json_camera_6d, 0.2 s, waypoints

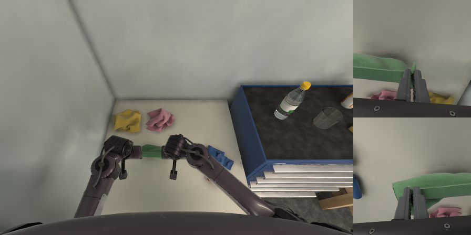R -3 173 739, 0 36 93, -100 -1 0, 4. L -194 172 740, 0 36 93, -100 0 0, 4. Base. Head 0 54. Camera 1644, 0 -58 -81
{"right": {"position": [-0.003, 0.173, 0.739], "rotation": [-0.007, 0.934, -0.358, -1.000, -0.006, 0.004], "gripper": 0.004}, "left": {"position": [-0.194, 0.172, 0.740], "rotation": [-0.004, 0.933, -0.359, -1.000, -0.003, 0.001], "gripper": 0.004}, "base": [0.000, 0.000, 0.000], "head": [0.000, 0.949]}

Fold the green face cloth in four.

{"right": {"position": [-0.002, 0.199, 0.744], "rotation": [-0.007, 0.924, -0.383, -1.000, -0.006, 0.005], "gripper": 0.000}, "left": {"position": [-0.194, 0.200, 0.745], "rotation": [-0.004, 0.923, -0.384, -1.000, -0.003, 0.002], "gripper": 0.000}, "base": [0.000, 0.000, 0.000], "head": [0.000, 0.949]}
